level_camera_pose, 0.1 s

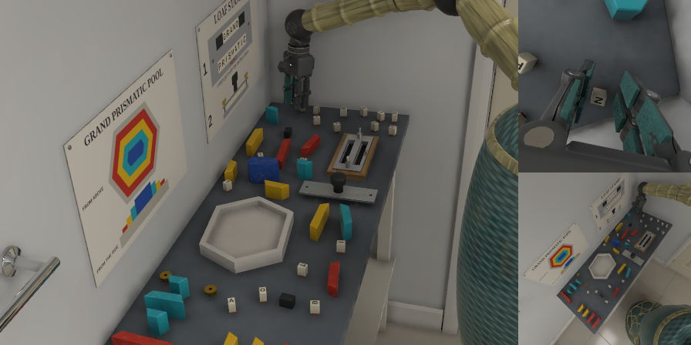R 63 896 1854, -7 100 -5, -55 0 83, 34. Base. Camera 1791, -3 52 85, 100 5 0
R516724713493600495445500583034 B500500500

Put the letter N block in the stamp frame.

R516726713493600495445500583034
